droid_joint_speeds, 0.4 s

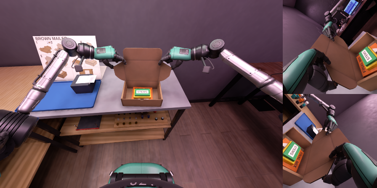R joints 68 51 -55 86 120 -51 -73, 601 -132 995, 37 39 -84, 8 89 45, 33, tips 13 14 125, 16 80 125, 6 43 74, -10 40 66, -21 39 60. L joints 55 37 -30 83 100 -66 -69, 606 121 996, 37 -40 -84, -5 89 -45, 33, tips 13 -14 124, 15 -79 125, 6 -43 75, -10 -40 66, -22 -40 60. Torso joints 238. Base. Head 0 41. Camera 140 0 1287, 66 0 -75, 0 -100 0

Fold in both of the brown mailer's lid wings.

[-0.03, 0.36, -0.28, 0.66, -0.73, 0.97, 1.14, 0.67, 0.003, -0.001, 0.000, 0.000, 0.000, 0.000, 0.000, 0.000, 0.000, 0.000, 0.000, 0.000, 0.000, 0.000, 0.000, -0.37, 0.30, -0.05, 0.68, -0.57, 0.83, 0.94, 0.67, 0.005, -0.001, 0.001, 0.000, 0.000, 0.000, 0.000, 0.000, 0.000, 0.000, 0.000, 0.000, 0.000, 0.000, 0.000, -0.001, 0.000, 0.000, 0.000, 0.00, 0.00]
